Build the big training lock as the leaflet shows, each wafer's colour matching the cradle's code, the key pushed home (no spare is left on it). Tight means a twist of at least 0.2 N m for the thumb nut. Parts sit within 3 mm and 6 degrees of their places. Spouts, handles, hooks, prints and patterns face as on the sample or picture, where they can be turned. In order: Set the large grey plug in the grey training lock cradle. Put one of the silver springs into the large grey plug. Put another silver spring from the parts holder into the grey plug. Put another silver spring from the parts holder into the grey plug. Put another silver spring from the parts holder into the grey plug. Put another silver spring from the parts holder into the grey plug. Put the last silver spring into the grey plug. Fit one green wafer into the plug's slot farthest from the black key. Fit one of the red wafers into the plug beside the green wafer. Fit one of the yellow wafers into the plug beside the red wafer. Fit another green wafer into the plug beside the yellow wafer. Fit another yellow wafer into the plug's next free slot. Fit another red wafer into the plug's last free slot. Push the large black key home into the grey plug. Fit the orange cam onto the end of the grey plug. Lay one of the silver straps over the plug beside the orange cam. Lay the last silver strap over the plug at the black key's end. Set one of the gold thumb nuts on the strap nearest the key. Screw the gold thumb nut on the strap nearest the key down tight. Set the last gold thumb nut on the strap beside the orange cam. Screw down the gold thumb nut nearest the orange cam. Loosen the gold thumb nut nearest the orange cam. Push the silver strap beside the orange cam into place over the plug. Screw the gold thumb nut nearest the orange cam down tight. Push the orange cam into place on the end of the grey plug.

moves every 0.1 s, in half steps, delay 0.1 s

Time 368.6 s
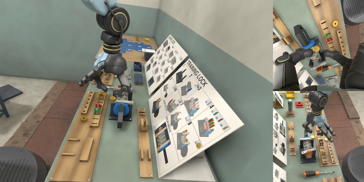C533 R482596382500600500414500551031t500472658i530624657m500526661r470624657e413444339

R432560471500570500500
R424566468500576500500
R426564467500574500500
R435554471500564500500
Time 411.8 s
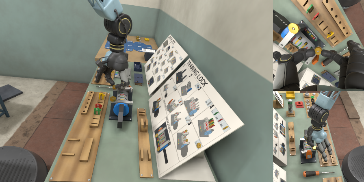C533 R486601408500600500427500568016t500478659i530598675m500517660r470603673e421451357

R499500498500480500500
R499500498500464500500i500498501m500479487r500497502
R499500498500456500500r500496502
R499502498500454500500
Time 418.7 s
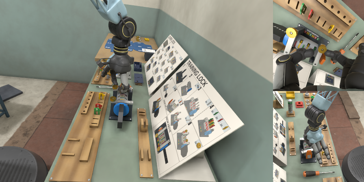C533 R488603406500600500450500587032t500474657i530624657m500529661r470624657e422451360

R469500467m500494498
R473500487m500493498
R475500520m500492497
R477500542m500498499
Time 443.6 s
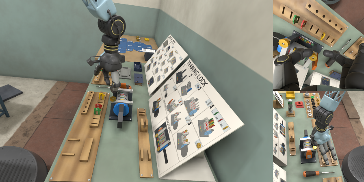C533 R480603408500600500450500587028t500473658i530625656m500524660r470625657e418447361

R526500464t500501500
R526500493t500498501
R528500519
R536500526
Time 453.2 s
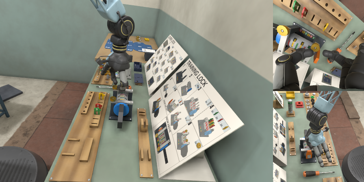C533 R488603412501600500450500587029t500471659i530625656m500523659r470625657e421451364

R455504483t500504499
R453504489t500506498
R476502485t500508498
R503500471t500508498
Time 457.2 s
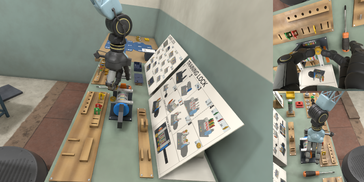C533 R487601408500600500528500596016t500478658i530603672m500517660r470604671e417447372

R500500500500514500500t500512493i500497502m500481489r500496502
R500500500500496500500
Rt500513492i500497502m500480488r500496502
Rt500514492i500497501m500479488r500496502
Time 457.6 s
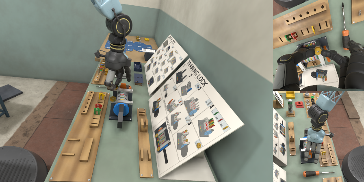C533 R487601408500600500529500596016t500478658i530600674m500517660r470601673e417447372

hold
Ri500497501m500478487r500497502
Rt500510495m500485492r500499501
Rt500502499i500501500m500496499r500501500
Rt500499500m500501500r500502499
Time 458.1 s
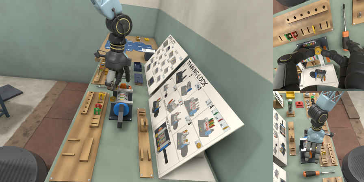C533 R487601408500600500529500596018t500477658i530598675m500518660r470598675e417447372

Rr500501499
Rt500498500m500502500
Rm500502500
Rt500496500i500509495m500505500r500509495
Rt500498500i500516490r500518490
Ri500516490r500520488
Ri500516489r500515489
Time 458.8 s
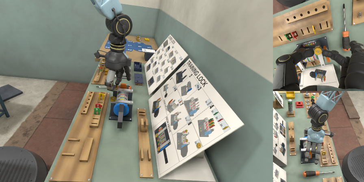C533 R487601408500600500529500596025t500475658i530611667m500522660r470615666e417447372

R500496500t500501500i500512491
R500486500i500508493r500505496
R505478504500494500500i500505496m500499500
R518480513500482500500t500501500
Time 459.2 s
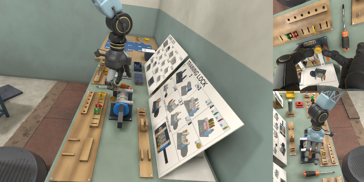C533 R487598409500600500528500596024t500475658i530623658m500523660r470620661e416446372

R531484520500470500500r500505496
R538488525500462500500r500504496
R536492526502464499500
R527502517502476499500
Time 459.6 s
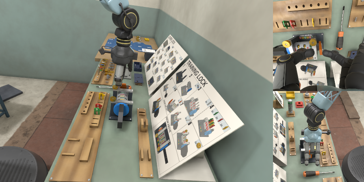C533 R494596414500600500503500600023t500476658i530625657m500522660r470624657e419449370

R512508510500488500500
R504504503
hold
hold
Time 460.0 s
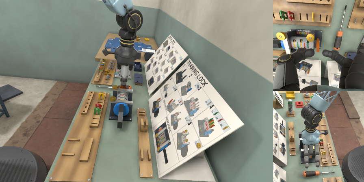C533 R496597415500600500497500600023t500476658i530625657m500522660r470625657e421451370

hold
hold
R500500500
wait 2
R500512500500498500500
R499526498
R499530498
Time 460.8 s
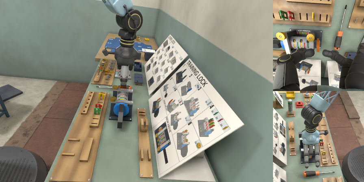C533 R496598415500600500497500600023t500476658i530625657m500522660r470625656e422452371

R500524500t500502500m500498500
R500514500t500505500m500495500
Rm500495500
R500502500t500504500m500495500
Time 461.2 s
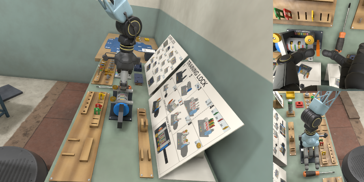C533 R496603415500600500497500600018t500478658i530625657m500519660r470625656e424454371

Rt500504500m500495500
R500500500m500495500
Rt500504499m500495499
Rt500504499m500494499
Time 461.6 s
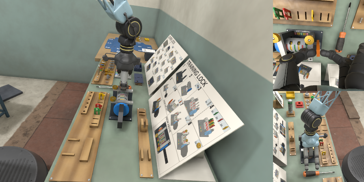C533 R496603415500600500497500600008t500482659i530625657m500514661r470625656e424454371

Rt500502498i500498502m500495497r500498502
Rt500505496i500494505m500491494r500494505
Rt500507495i500493506m500487492r500493506
Ri500493506m500488493r500492506
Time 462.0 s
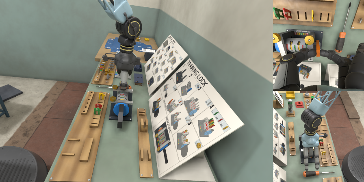C533 R496603415500600500497500600005t500483658i530621660m500512660r470621660e424454371

Rt500508496i500492506m500487493r500492506
Ri500492506r500492506
Ri500492506r500492505
Ri500492505r500492505
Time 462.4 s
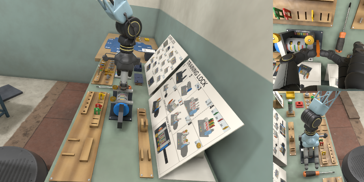C533 R496603415500600500497500600004t500484657i530612667m500511659r470612667e424454371

Rr500492505
R499498498i500497502r500492505
R500498496i500495502r500492505
R499498494r500492504
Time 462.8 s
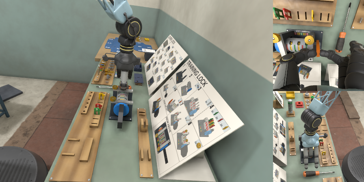C533 R496603414500600500497500600004t500484658i530606671m500511659r470602673e424454371

R499498494
R500500496i500495503
R500500496i500494503r500498501
R500498496
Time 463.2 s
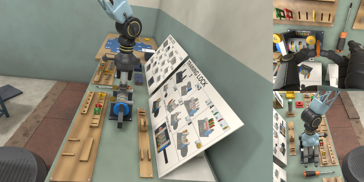C533 R496603413500600500497500600004t500484658i530599674m500511659r470596676e424454370

hold
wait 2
Rt500504498m500493497
Rt500500501m500499500
Rt500499500m500501500
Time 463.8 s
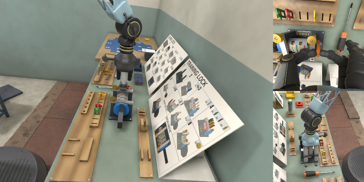C533 R496603413500600500497500600006t500483658i530595676m500512660r470595676e424454370

hold
Rt500499499m500500499
Rt500499499m500501499
Rt500495499i500502499m500505499r500502499
Rt500493500i500515492m500508500r500516492
Rt500495500i500519489r500520488
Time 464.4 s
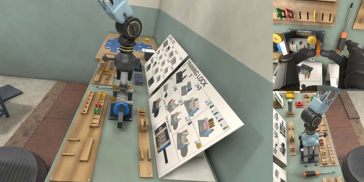C533 R496603413500600500497500600013t500480658i530596676m500516659r470596676e424454370

Rt500499500i500522486m500503501r500520486
Ri500515489r500511491
Ri500510492r500510492
Ri500504496
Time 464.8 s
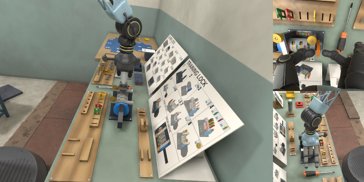C533 R496603413500600500497500600020t500477657i530620661m500521660r470615665e424454370

R500500500i500505496r500506495
Rr500505496
Rr500505496
Ri500504496
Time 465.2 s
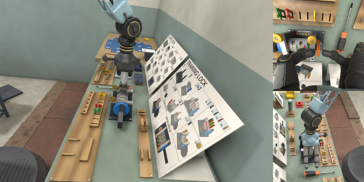C533 R496603413500600500497500600020t500477657i530622660m500520660r470619662e424454370

R500492500t500498500m500502500r500504496
R500480500
R498462492t500497500i500504496m500503500r500504496
R496446480t500494500i500503497m500506500
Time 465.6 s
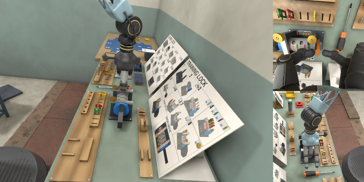C533 R496600413500600500496500600023t500476658i530621660m500522660r470621661e422452369

R492434464t500491501m500509500
R488422448t500489501m500511500
R486420440500500500500t500488506m500511505
R485422438t500490508i500503497m500510509r500505496
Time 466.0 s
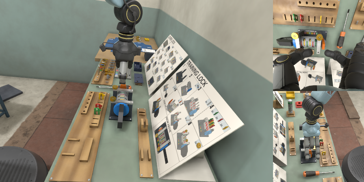C533 R494585404500600500496500600042t500467658i530621661m500532661r470621660e412442362

R491436448
R493458465m500503504r500503497
R498478483t500497502i500503497
Rt500498501
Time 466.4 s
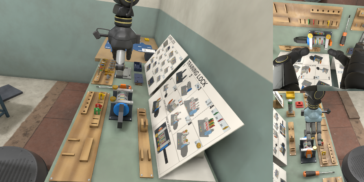C533 R492573394501600500496500600059t500458666i530619662m500540669r470625657e405436357

Rt500500499i500503497
Ri500503497
R499500498t500501499i500503497
Ri500503497
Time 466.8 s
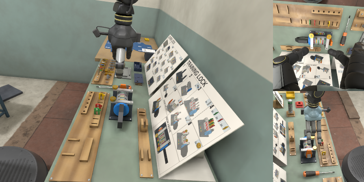C533 R492572394500600500497500600060t500458667i530617664m500540669r470625656e405436357

Ri500504496
hold
Ri500506495
hold
hold
